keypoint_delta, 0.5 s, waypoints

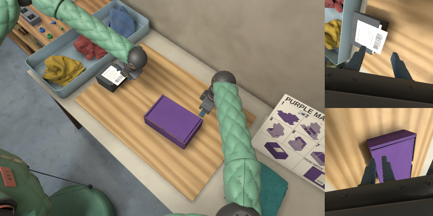R 164 941 490, -24 97 -9, -56 -21 -80, 15. L -196 944 706, -39 87 30, 73 49 -47, 57. Base. Camera 1108, -1 88 48, 100 1 0

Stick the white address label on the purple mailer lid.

R501500498498500503498501503 L484524514499500498500500500 B500500501
